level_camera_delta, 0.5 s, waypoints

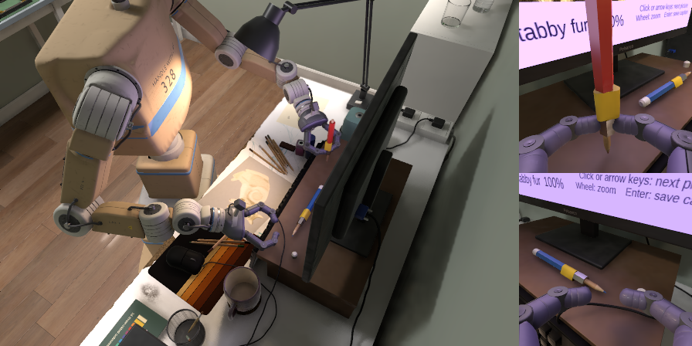R 25 825 453, 94 34 4, 5 -2 -100, 26, tips 0 -22 130, 0 21 131. L 185 827 704, 39 26 -88, -92 3 -39, 9, tips 0 14 130, 0 -11 131. Base. Camera 1020, -2 79 61, 100 3 0

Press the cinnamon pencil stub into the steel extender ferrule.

R506516451512521501499i500500500 L501501501500500500491t500478484i500533467 B500500500
